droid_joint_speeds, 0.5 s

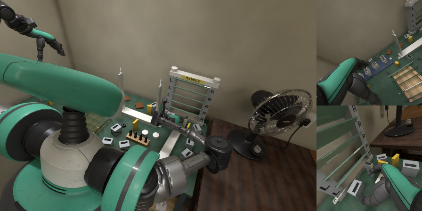R joints 103 46 -104 114 28 -86 172, 628 -165 75, 72 28 -64, 27 -96 -11, 65, tips 15 7 124, 23 87 126, 6 86 125, -10 40 66, -21 39 60. L joints 58 107 6 106 110 -96 17, 378 417 412, 0 0 -100, -100 0 0, 96, tips 15 12 123, 21 -106 124, 4 -106 125, -13 -107 122, -28 -104 102. Torso joints 141. Base. Camera -83 -297 721, 75 25 -62, 39 -92 10

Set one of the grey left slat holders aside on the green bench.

[-0.42, -0.26, 0.36, -0.49, -0.24, 0.10, -0.21, 0.35, 0.000, 0.003, 0.000, 0.000, -0.002, 0.000, 0.000, -0.003, 0.000, 0.000, -0.001, -0.002, -0.001, 0.001, -0.002, 0.00, 0.01, 0.01, 0.00, 0.01, -0.01, 0.00, 0.00, 0.000, 0.000, 0.000, 0.000, 0.000, 0.000, 0.000, 0.000, 0.000, 0.000, 0.000, 0.000, 0.000, 0.000, 0.000, -0.002, 0.000, 0.000, 0.000]
